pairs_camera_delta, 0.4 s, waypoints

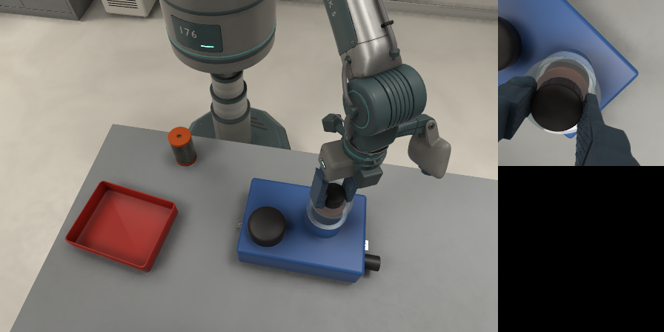R 176 49 661, 3 53 85, 97 -22 11, 42. Base. Camera 790, -3 -52 -85

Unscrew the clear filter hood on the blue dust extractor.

position x=-15 y=-13 z=+8 rotation rx=-1.3 ry=-29.4 rz=-47.3 grip=-10 | base forward=+0 left=+1 turn_left=+0.0
